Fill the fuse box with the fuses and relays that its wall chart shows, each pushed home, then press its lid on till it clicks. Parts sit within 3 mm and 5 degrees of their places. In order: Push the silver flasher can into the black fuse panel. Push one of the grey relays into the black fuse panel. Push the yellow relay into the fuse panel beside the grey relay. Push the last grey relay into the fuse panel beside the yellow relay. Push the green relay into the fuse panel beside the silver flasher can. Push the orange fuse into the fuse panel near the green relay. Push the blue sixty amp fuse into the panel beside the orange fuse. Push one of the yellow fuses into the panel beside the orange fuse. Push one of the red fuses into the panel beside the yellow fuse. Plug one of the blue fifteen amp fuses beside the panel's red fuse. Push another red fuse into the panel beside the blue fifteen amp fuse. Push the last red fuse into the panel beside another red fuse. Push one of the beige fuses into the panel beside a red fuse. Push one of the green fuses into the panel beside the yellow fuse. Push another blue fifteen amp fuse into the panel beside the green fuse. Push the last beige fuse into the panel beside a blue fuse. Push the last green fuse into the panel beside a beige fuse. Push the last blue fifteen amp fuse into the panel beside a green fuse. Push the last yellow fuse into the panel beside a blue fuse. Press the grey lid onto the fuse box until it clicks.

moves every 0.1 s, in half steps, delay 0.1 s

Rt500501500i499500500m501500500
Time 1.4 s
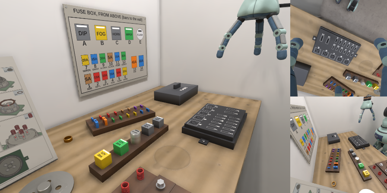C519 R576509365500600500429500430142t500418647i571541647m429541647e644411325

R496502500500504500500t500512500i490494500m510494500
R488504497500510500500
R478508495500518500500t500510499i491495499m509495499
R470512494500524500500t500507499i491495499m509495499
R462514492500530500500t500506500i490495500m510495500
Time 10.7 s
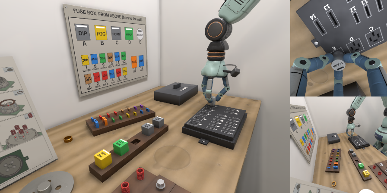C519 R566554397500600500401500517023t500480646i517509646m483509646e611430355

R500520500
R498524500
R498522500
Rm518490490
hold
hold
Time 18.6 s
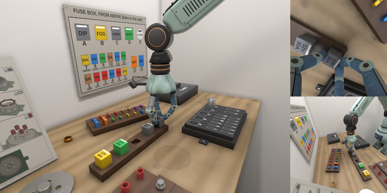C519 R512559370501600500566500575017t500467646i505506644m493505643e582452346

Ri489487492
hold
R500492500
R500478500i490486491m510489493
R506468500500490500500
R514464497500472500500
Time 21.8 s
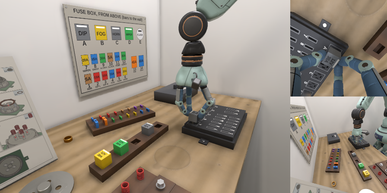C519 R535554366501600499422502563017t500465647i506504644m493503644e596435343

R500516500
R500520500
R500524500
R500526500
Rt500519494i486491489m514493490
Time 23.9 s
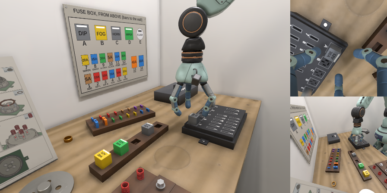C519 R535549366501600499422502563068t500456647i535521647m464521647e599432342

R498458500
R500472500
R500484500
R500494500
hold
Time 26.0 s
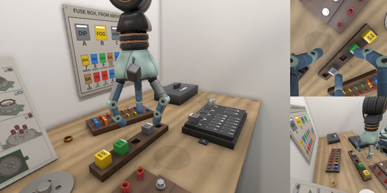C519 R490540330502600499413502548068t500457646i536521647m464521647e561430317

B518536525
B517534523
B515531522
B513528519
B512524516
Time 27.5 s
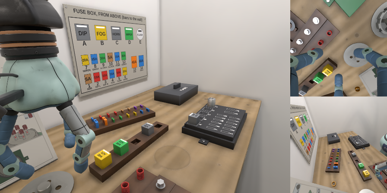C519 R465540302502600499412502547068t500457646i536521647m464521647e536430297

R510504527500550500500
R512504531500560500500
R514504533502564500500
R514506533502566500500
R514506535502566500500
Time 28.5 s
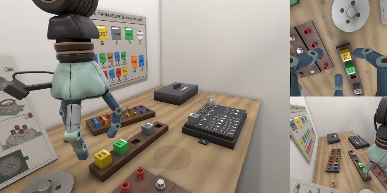C519 R471543319500600500506500600068t500457646i536521647m464521647e539429303

R512514533500564500500
R512514531502560500500
R510516527502552500500
R509520521500542500500
R507522512500528500500
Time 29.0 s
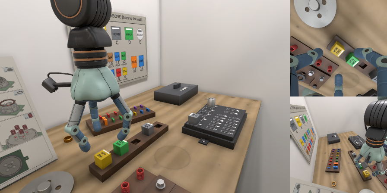C519 R475548327500600500560500580068t500457646i536521647m464521647e538430307

R504520506500514500500
R500512502502506500500
hold
R500500500
hold
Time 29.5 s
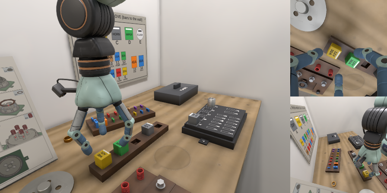C519 R475551328500600500565500576068t500457646i536521647m464521647e537431307

hold
R504504502
R508508504498498500500
R506516504
R502522502
R500528500
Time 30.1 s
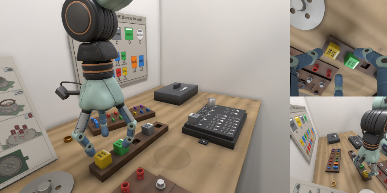C519 R476554329500600500565500576068t500457646i536521647m464521647e536432308

R500528500
R500522500
R500516500
R500510500
hold
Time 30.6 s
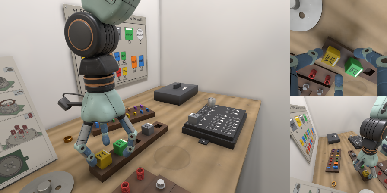C519 R476559329500600500565500576068t500457646i536521647m464521647e534434309

hold
Rt500504501i496497500m505497500
hold
Rt500505500i496497500m505497500
Rt500506500i495498500m505497500
Rt500506500i495498500m505497500
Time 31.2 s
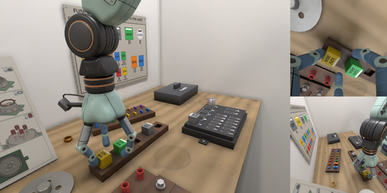C519 R476559329500600500565500576059t500461647i533518647m469518647e534434309

Rt500505500i495498500m505497500
Rt500501500i496497500m505497500
Ri496497500m505497500
Ri496497500m505497500
Ri495498500m505497500
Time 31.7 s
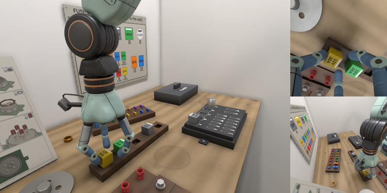C519 R476559329500600500565500576045t500466647i526515647m476514647e534434309

Ri495498500m505497500
Ri495498500m505497500
Ri496497500m505497500
Ri496497500m505497500
Ri496497500m505497500
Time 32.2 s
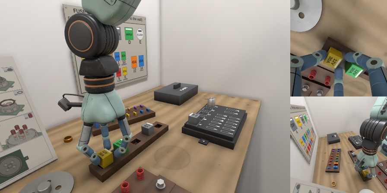C519 R476559329500600500565500576035t500466647i519512647m483510647e534434309

Ri495497500m505497500
Ri495497500m505497500
Ri495497499m502499499
Ri495497500
Ri495497500
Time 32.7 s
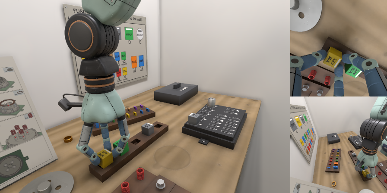C519 R476559329500600500565500576026t500465647i513507647m489507648e534434309

Rt500505498i496498498m506496497
Rt500512497i489493493m513492493
Rt500518494i483489487m519488488
Rt500519493m517488488
Rt500519493m515488489
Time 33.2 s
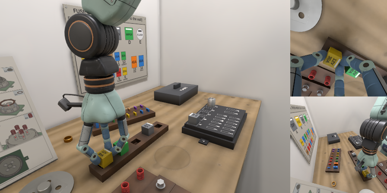C519 R476559329500600500565500576018t500467647i507506645m494506645e534434309

Rm514488490
Rt500518494
Ri487489491
hold
R500498500
R500486500i487489490m513487489
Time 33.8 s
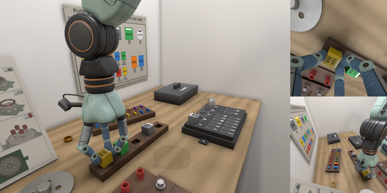C519 R476559329500600500565500576017t500467646i507505645m495505645e534434309

R502472502
R510456507500494500500
R521446513500486498500
R538442528500472498500i488489491m512486490
R558448541500460500500
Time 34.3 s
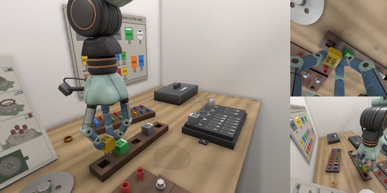C519 R481547332501600500556500583017t500467646i507505645m495505645e542428308

R571458550500452500500
R577468555500446500500
R579478555500444498500
R581484557500444498500t500519493i489488491m512485489
R583490559500444498500
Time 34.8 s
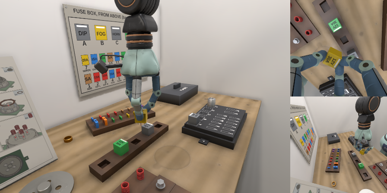C519 R499540345500600499515501599017t500467647i507505645m495505645e554421309

R583496559500444498500
R583502559502442498500
R583504557502442500500
R583510557500442498500i490489492m511485490
R583516557500444498500
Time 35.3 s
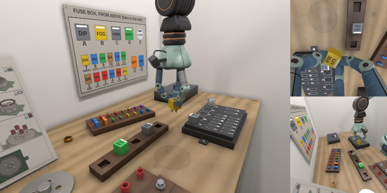C519 R522539360499600499462500593017t500466647i507505645m495505645e563418312

R577522555502446498500
R569530550502450498500
R556536539500460498500
R540540528500472498500
R523536515502484498500i491489492m510485490
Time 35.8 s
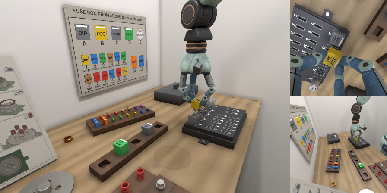C519 R540547373500600499427500568017t500466647i507504645m495505645e566420319

R508528506
R500514500500498500500
hold
hold
R502502500500504500500i492489493m509484490
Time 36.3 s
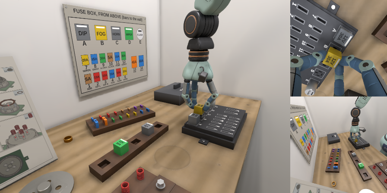C519 R542551374500600499423500564017t500466647i507504645m495504645e565422324

R504504500500508500500
R502504500
R500506500
R500508500
R500510500t500521492i492490494m508484491
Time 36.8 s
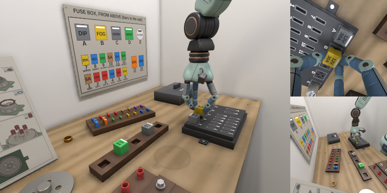C519 R542553374500600499425500567017t500466647i507504645m495504645e565423325

R500512500
R500512500
R500514500
R500516500
R500520498
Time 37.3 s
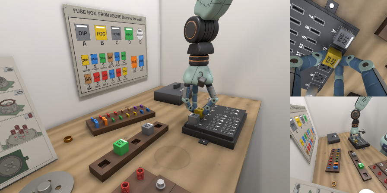C519 R542555375500600499425500567017t500466646i507504645m495504645e564424326

R500524498i493490495m507484492
hold
Rt500519495i485491489m516490489
R500516500
hold
R500512500t500514496i489493492m512491492
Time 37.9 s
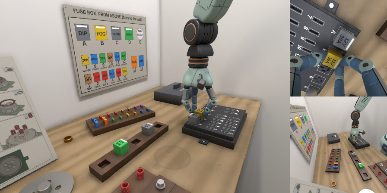C519 R542557374501600499426501567016t500467646i506505644m496505644e563425328

R500506500502500500500t500505499i496497498m504497498
R500500500t500499500i501500500m499500500
R500500500t500497500i502501500m497501500
R500498500t500495500i504502500m495502500
Rt500483500i524513501m473514501
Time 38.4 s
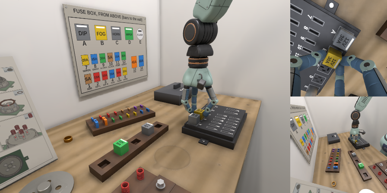C519 R542557374501600500426501567020t500464646i508506645m494506645e563424327

R500494500t500483500i529515501m466517500
R500482500t500491500i522512501m476512501
R498472500500502500500t500502500
R486466495500516500500t500508500
R471466488500534500500t500509500
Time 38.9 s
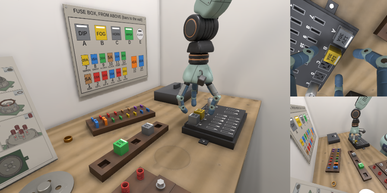C519 R542553374500600500426500567073t500450646i535520646m464521646e564423325

R457474483500550500500
R447482481500558500500
R443490481500562500500
R443494479500566502500
R443498479500566502500
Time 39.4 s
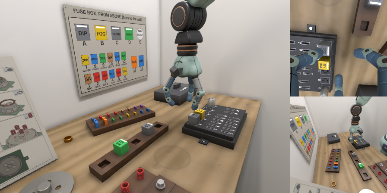C519 R530547370501600500463500593068t500458647i536521646m464522646e562421320

R443500479500566502500
R443500479500566502500
R443504479498566502500
R443508479498564500500
R447510481500562500500
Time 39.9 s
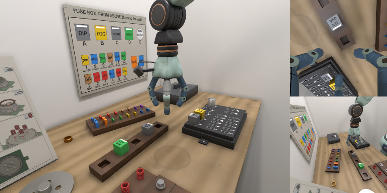C519 R513547364501600499530500595068t500458647i536521646m464522646e555424319

R455514483502554502500
R463518486500542502500
R477520491500528502500
R488520495500514500500
R496512498500506500500
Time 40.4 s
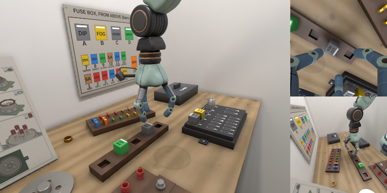C519 R504551360501600500563500577068t500458647i536521646m464522646e550427319

hold
hold
hold
R500512500
R500522500
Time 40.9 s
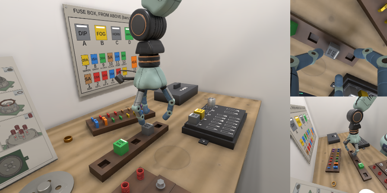C519 R503552360501600500566500576068t500458647i536521646m464522646e549428320

R498526500
R498522500
R500520500
R500516500
hold
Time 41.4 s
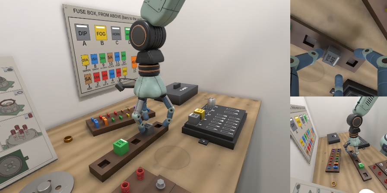C519 R503559360501600500566500576068t500458647i536521646m464522646e546430322

R500502500
Rt500505500i496498500m504497500
hold
Rt500505500
Rt500505500i497498500m504498500
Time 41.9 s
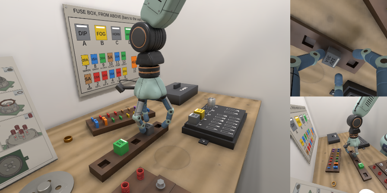C519 R503559360501600500565500576060t500462647i533519646m466519646e546431323

Rt500505500i497498500m504498500
Rt500505500i497498500m504498500
Rt500501500i497498500m504498500
Rt500499500i497498501m504498500
Ri497498501m504498501
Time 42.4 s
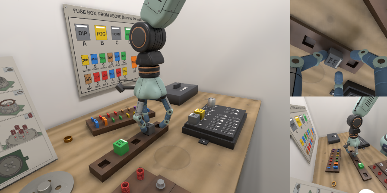C519 R503559360501600500565500576050t500467647i528517646m472516646e546431323

Ri497498500m504498500
Ri495497500m504497500
Rm505497500
Ri496497500m504497500
Ri496497500m504497500
